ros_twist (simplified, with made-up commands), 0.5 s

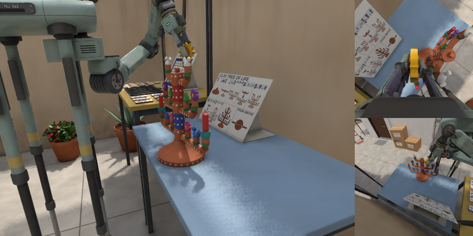R 536 -169 395, 26 -35 -90, -79 -61 1, 19. Base. Camera 184 -1040 408, 31 91 -29, 94 -34 -5

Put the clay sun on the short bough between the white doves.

twist: {linear: {x: -0.071, y: -0.093, z: 0.072}, angular: {x: 0.00, y: 0.01, z: -0.72}}
gripper: {position: 0.009}
cmd_vel: {linear: {x: 0.000, y: 0.000}, angular: {z: 0.000}}
